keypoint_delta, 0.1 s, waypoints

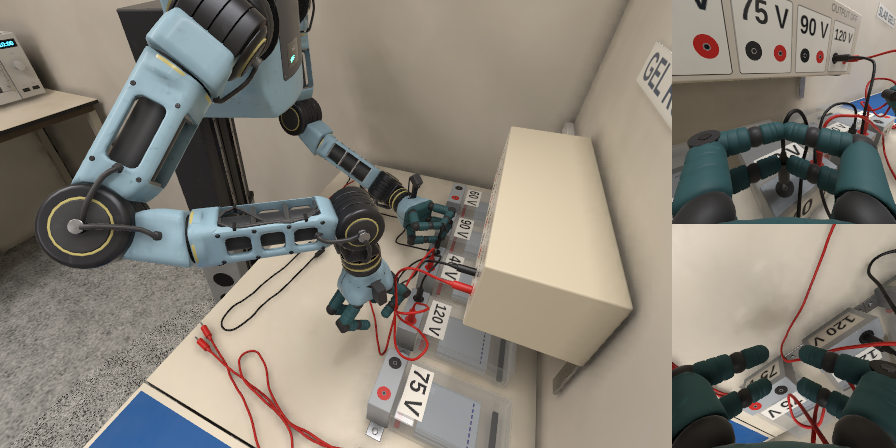R 53 493 352, 15 99 -1, 88 -12 47, 25, tips 19 -20 109, 19 20 109, -19 20 109, -19 -20 109. L 224 463 530, 48 0 -88, -88 0 -48, 0, tips 19 5 107, 19 -6 107, -19 -10 107, -19 10 107. Base. Camera 580, -1 63 78, 100 2 0

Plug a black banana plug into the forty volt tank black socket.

R500499500496501499504500503t500500500i500500500m500500500r500500500 L500506500501501500501501500t500486486i500521476m500522477r500478478 B500500500
